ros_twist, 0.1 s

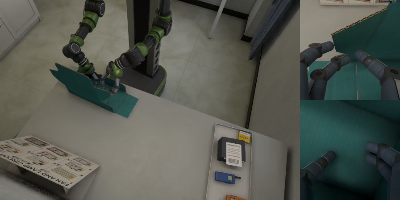R 540 -18 803, 36 14 -92, 49 -87 7, 49, tips 0 -33 146, 12 33 147, -12 32 147. L 574 168 946, 77 0 -64, 0 -100 0, 20, tips 0 17 145, 12 -34 147, -12 -5 147. Base. Camera 995 627 1904, -44 -21 -87, -50 87 4

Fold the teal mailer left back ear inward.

right_twist: {linear: {x: 0.000, y: 0.000, z: 0.000}, angular: {x: 0.00, y: 0.00, z: 0.00}}
right_gripper: {position: 0.058}
right_thumb: {thumb_x: 0.000, thumb_y: 0.000, thumb_z: 0.000}
right_index: {index_x: 0.000, index_y: 0.000, index_z: 0.000}
right_middle: {middle_x: 0.000, middle_y: 0.018, middle_z: -0.008}
left_twist: {linear: {x: 0.126, y: 0.013, z: -0.002}, angular: {x: 0.00, y: 0.00, z: 0.00}}
left_gripper: {position: 0.015}
left_thumb: {thumb_x: 0.000, thumb_y: 0.000, thumb_z: 0.000}
left_index: {index_x: 0.000, index_y: 0.000, index_z: 0.000}
left_middle: {middle_x: 0.000, middle_y: 0.000, middle_z: 0.000}
cmd_vel: {linear: {x: 0.000, y: 0.000}, angular: {z: 0.00}}
